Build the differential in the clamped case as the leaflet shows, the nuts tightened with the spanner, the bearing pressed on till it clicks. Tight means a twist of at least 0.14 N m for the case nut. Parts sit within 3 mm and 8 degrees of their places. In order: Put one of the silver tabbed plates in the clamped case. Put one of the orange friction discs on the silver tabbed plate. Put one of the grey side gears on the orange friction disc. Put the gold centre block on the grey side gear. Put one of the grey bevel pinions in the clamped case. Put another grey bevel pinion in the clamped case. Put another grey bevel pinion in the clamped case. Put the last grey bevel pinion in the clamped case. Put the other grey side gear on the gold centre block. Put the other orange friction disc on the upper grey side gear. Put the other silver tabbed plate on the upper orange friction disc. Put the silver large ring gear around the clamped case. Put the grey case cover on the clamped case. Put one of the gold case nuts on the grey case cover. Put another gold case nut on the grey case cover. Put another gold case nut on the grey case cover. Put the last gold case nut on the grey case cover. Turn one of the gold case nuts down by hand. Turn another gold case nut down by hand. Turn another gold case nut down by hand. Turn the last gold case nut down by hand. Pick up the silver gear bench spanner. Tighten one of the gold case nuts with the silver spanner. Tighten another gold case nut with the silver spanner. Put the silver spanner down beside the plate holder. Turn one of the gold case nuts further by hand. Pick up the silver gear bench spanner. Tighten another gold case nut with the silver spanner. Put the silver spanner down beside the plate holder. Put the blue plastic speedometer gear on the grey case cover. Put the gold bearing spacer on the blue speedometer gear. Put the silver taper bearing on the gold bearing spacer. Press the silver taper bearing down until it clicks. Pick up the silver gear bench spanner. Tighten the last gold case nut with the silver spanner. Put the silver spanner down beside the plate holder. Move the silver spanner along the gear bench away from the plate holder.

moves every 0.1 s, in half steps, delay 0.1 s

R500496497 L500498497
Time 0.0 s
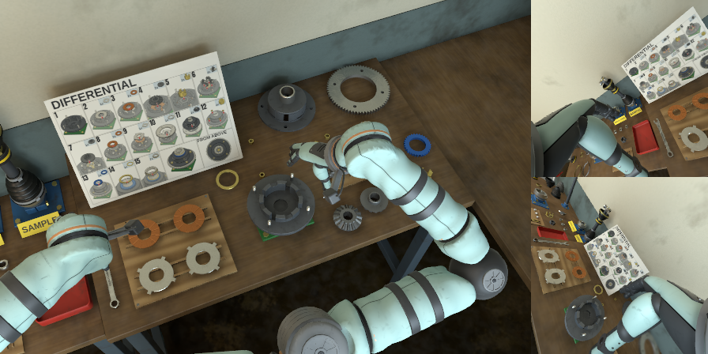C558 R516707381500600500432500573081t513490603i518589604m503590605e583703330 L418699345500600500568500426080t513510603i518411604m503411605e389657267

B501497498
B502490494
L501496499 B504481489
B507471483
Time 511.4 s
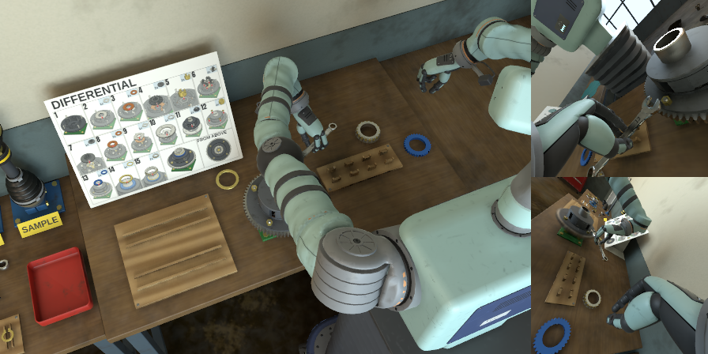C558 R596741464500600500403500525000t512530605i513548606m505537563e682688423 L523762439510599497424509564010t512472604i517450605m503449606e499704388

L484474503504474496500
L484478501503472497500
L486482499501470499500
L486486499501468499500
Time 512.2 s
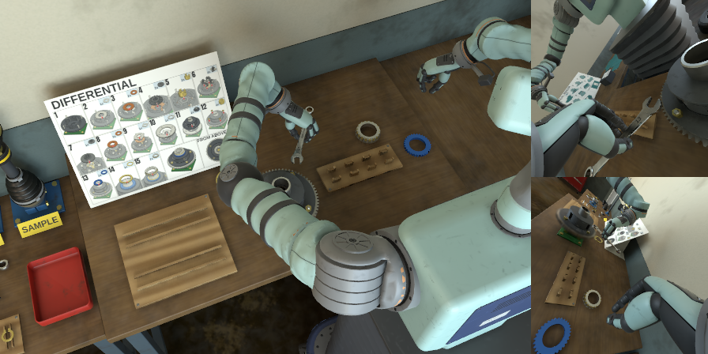C558 R596741464500600500403500525000t512530605i513548606m505537563e682688423 L517756441511599504403510524009t513472604i517450605m503450605e481708376

L487488498500468500500
L486486499500468500500
L487488498500470500500
L490490498501476499500
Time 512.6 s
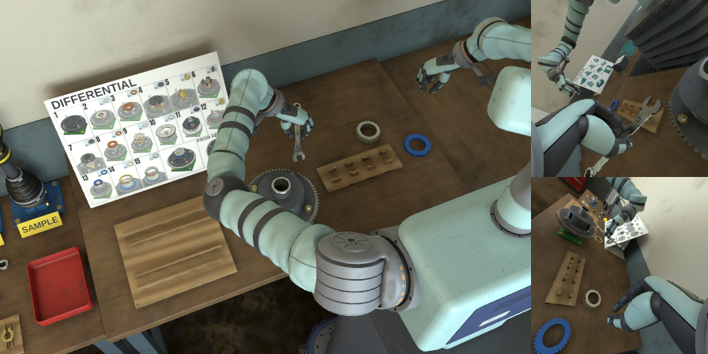C558 R596741464500600500403500525000t512530605i513548606m505537563e682688423 L514754441509599506400509500009t513472604i517450605m503450605e475709370

L493490498501482499500
L496492498500488500500
hold
hold
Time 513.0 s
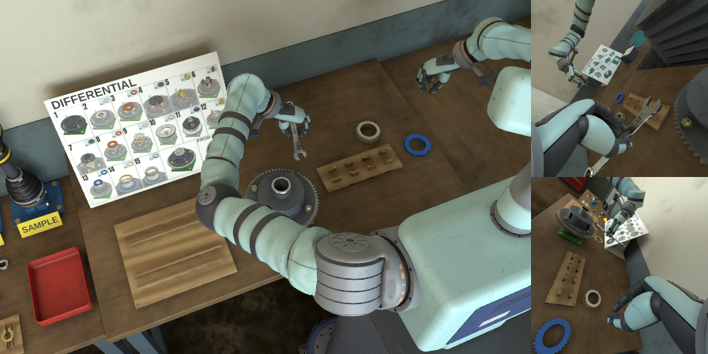C558 R596741464500600500403500525000t512530605i513548606m505537563e682688423 L513753441509599508401510491009t513472604i517450605m503450605e473709367

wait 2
L499498499
hold
L499498499
hold
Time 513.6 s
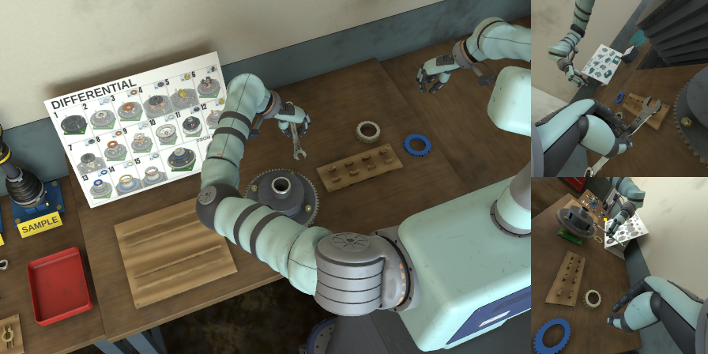C558 R596741464500600500403500525000t512530605i513548606m505537563e682688423 L513753441509599508401510491009t513472604i517450605m503450605e473709367

hold
B500501500
B500508500
Lm501501500 B500522500
B501538499
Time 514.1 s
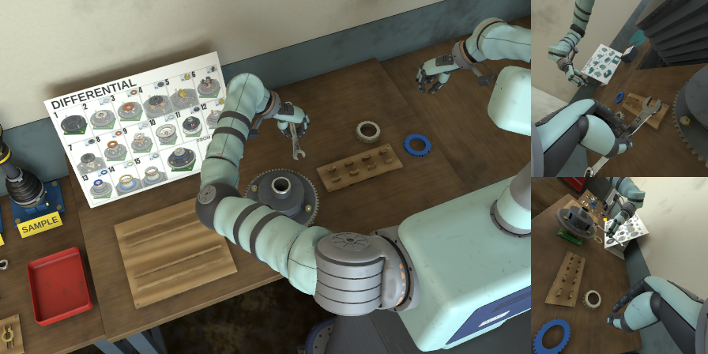C558 R594742463499600500403499525000t512530605i513548606m505537563e677688422 L511753441508599507401509491010t513472604i517450605m503450605e469709366

B501549499
B501554500
B500553500
Lm500503499 B500547500
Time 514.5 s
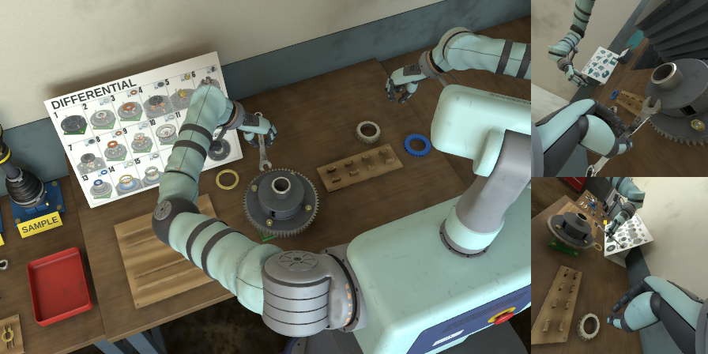C558 R569741454500600500403500525000t512530605i513548606m505537563e656688414 L487753432510599508401510491010t513472604i517450605m504449605e448709358

L515494502 B500535500
B500520500
hold
hold
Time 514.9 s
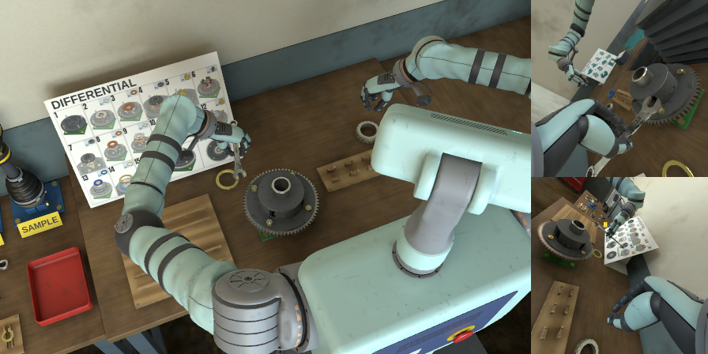C558 R561741450500600500403500525000t512530605i513548606m505537563e647688410 L478753429509599508401510491010t513472604i517450605m504450605e439709355

hold
hold
hold
hold
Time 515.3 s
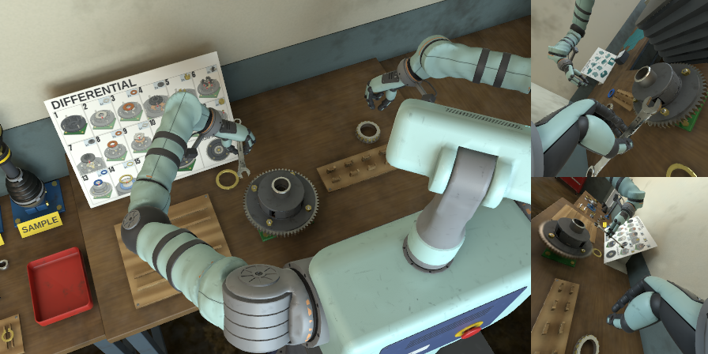C558 R562741451500600500403500525000t512530605i513548606m505537563e647688410 L480753429509599507401510491010t513472604i517450605m504450605e439709355

hold
hold
hold
L491502487499498501500
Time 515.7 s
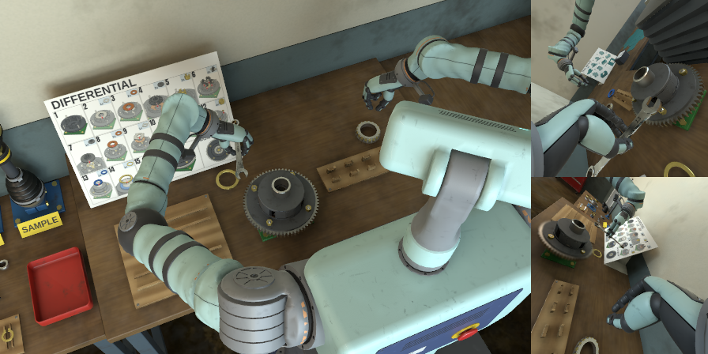C558 R562741451500600500403500525000t512530605i513548606m505537563e647688410 L479753429509599508401510491010t513472604i517450605m504450605e439709355

L474508475499496501500
L457514458499492501500
L445520445497490503500
L441526440497490503500
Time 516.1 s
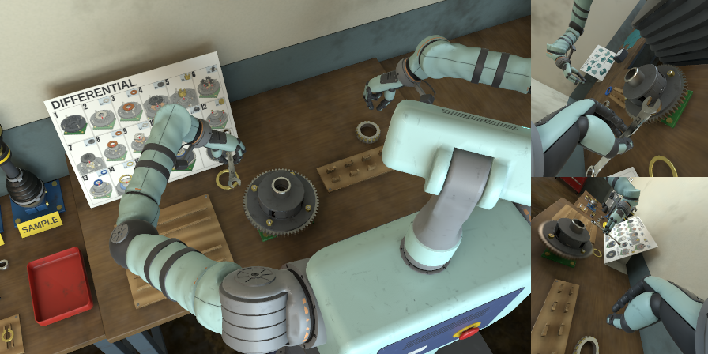C558 R562741451500600500403500525000t512530605i513548606m505537563e647688410 L471757421507600506401508486010t513472604i517450605m504450605e433711346

L444530440497490503500
L451536442497490503500
L459540445499490501500
L463544447500490500500
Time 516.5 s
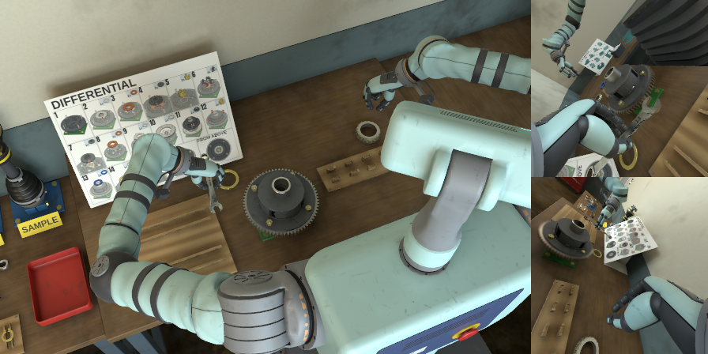C558 R562741451500600500403500525000t512530605i513548606m505537563e647688410 L460765409505600505403506478010t513472604i517450605m504450605e428714332

L466546447500490500500
L468546446499490501500
L469546447499490501500
L473542455500492500500
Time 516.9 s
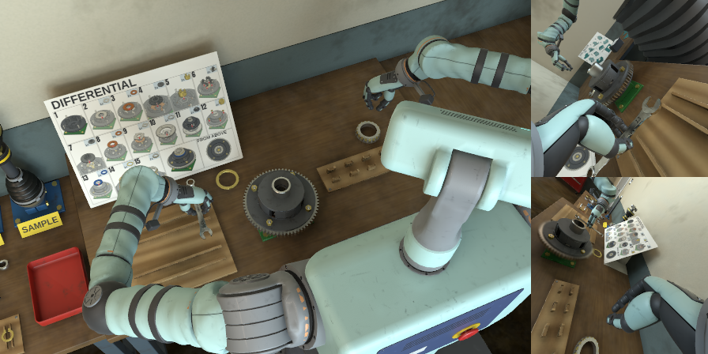C558 R562741451500600500403500525000t512530605i513548606m505537563e647688410 L452776397504600505405506470010t513472604i517450605m504450605e426717320

L476538465500494500500
L487528479
L496522490
L500518497
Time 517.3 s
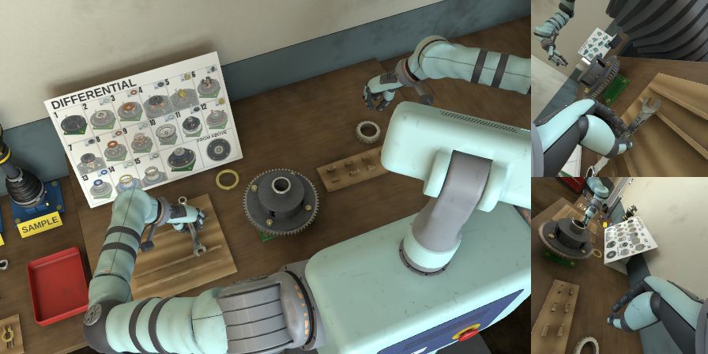C558 R562741451500600500403500525000t512530605i513548606m505537563e647688410 L449783392504600505406506468010t513472604i517450605m504450605e427720316

L501514499
L501506499
hold
hold
